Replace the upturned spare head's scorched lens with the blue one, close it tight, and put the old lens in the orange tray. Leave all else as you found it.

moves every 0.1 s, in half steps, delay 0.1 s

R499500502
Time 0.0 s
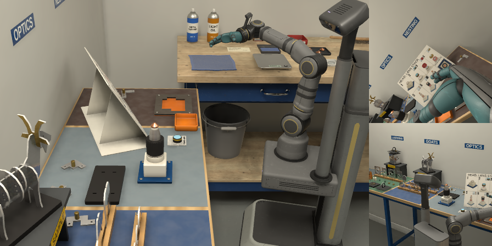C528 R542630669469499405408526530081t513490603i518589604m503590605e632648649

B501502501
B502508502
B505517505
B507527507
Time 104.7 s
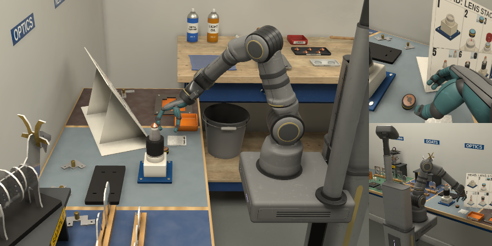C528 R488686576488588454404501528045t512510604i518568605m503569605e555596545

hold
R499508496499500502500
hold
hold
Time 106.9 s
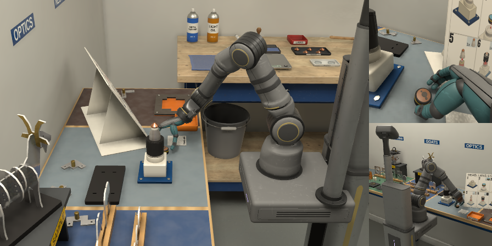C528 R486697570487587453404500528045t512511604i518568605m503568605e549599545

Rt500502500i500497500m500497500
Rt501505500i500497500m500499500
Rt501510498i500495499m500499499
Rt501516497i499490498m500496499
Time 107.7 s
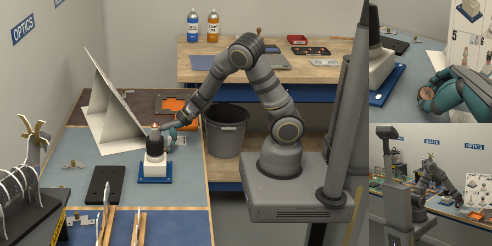C528 R486698570486587453404500528026t513521604i517559605m503560605e548600545

R499484502t501514497
R501466504500504500500
R506436521500514500500
R516414543500530500500
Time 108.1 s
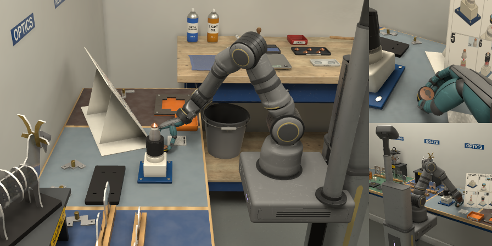C528 R486694570486588454404500529026t512521604i517559605m503560605e551598544

R531410579500546500500
R544420613500562500500
R554444639500572500500
R559464651500578500500
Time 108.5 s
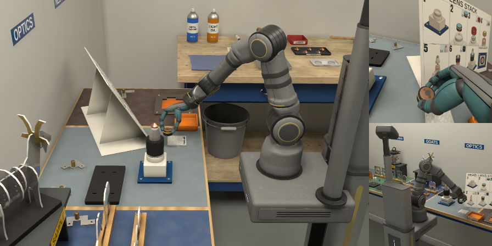C528 R490683582476588458413500550026t512521604i517559605m503560605e562593544

R561482658500580500500
R561496658500580500500
R558514653500574500500
R554532641501566498500e433524520
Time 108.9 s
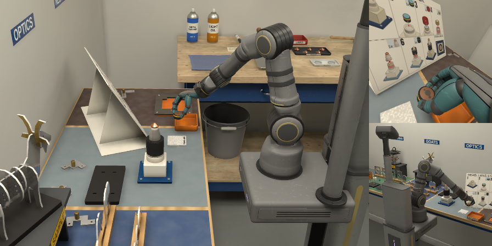C528 R499680605461587471441500580026t512521604i517559605m503560605e567592546

R540548605501550498500
R524558569501534498500
R512546533
R506530514
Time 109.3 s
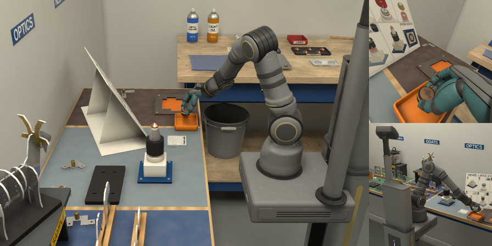C528 R506687621455587482463501593026t512521604i517559605m503560605e557595549

hold
hold
hold
hold
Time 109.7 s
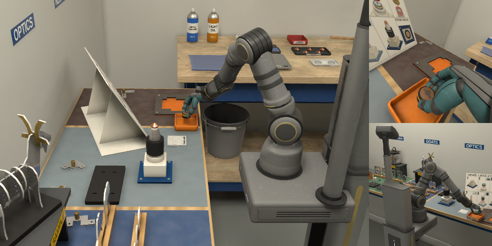C528 R506689622455588483465500594026t512521604i517559605m503560605e554597550

R498518499
R496536499501500498500
R496548499
R498546499
R500532500
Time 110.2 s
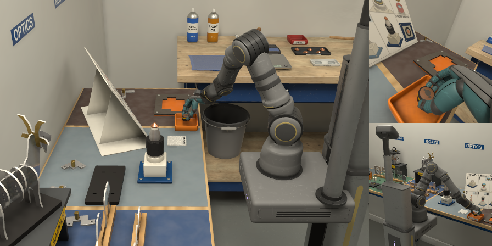C528 R506694622455588483465501594026t512521604i517559605m503560605e549600552

hold
hold
hold
hold
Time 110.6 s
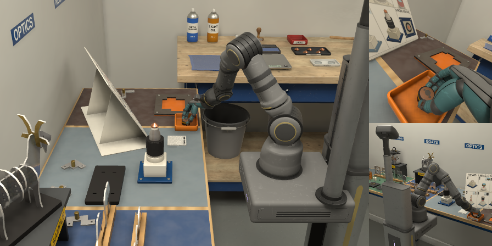C528 R506697622455588483465500594026t512521604i517559605m503560605e547601552

Rt501511497i500492498m500497499
Rt500504500i500497500m500499500
Rt500499500i500501500m500501500
R498500499t500499500i500501500
Rt500498500i500502500m500502500
Rt500498500i500502500m500503500
Rt500493500i500506500m500506500
Rt500492500i500507500m500507500
R500500500
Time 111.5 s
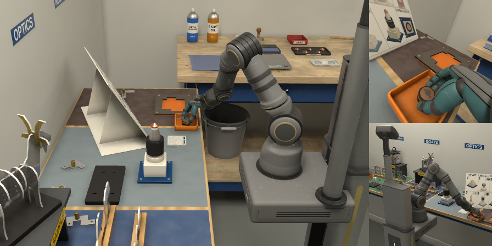C528 R506697622456588483465500594037t512515605i518564605m503565605e547601552

Rm501502500
hold
Rt501499500
R502496501
R511476506
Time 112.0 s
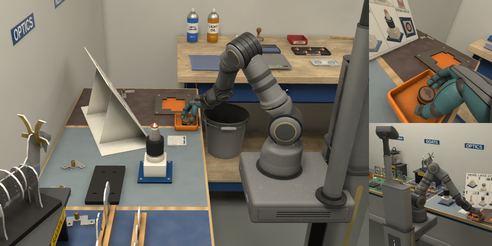C528 R506697622456588483465500594045t513510605i518568605m504568605e547601552

R526448510
R548408515
R566376517t500497500i500503500m500503500
R585364510t500492500i500508500m500509500
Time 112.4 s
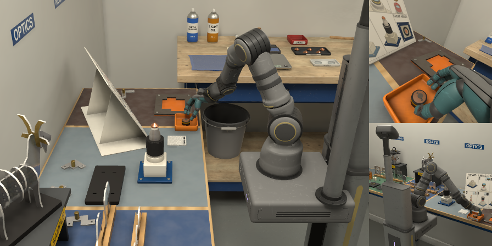C528 R510689623455588483465500594046t513510605i518568605m504568605e553598551

R594370501t500488500i500512500m500512500
R595392492e689478468
R586416488e660496465
R564440489e607504467
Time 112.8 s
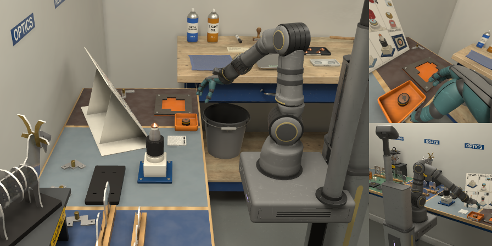C528 R523670623455588483465501594068t513499605i518580605m504580605e579590546

R538464491
hold
hold
hold
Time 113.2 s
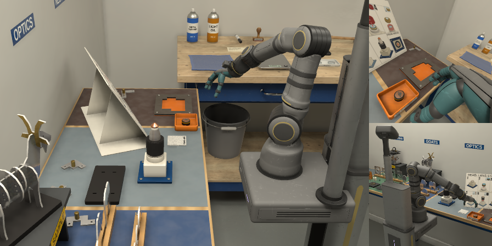C528 R530664622455588483466500594070t513498605i518581605m504580605e593591542

hold
hold
hold
hold
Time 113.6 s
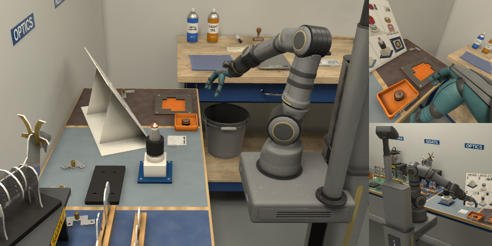C528 R530664622455588483465500594070t513498605i518581605m504580605e593591542

hold
hold
hold
hold
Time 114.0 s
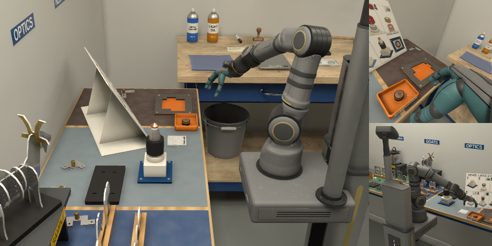C528 R530664622455588483465500594070t513498605i518581605m504580605e593591542

done
